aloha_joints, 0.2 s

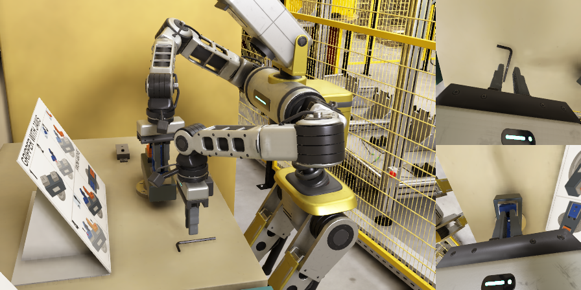R joints 120 0 -113 86 -57 73 159, 399 59 112, 0 0 -100, 100 10 0, 8. L joints 116 62 -121 122 -83 77 55, 368 254 43, 0 0 -100, -2 -100 0, 20. Torso joints 360. Base. Camera 607 1196 611, -28 -89 -36, -96 29 3
[2.031, 1.076, -2.117, 2.127, -1.456, 1.348, 0.964, 0.19, 2.100, 0.001, -1.966, 1.509, -0.988, 1.271, 2.784, 0.08, 0.360, 0.000, 0.000, 0.000]

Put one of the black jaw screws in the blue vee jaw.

[2.031, 1.076, -2.117, 2.128, -1.457, 1.347, 0.964, 0.19, 2.101, -0.001, -1.963, 1.504, -0.986, 1.275, 2.783, 0.20, 0.360, 0.000, 0.000, 0.000]
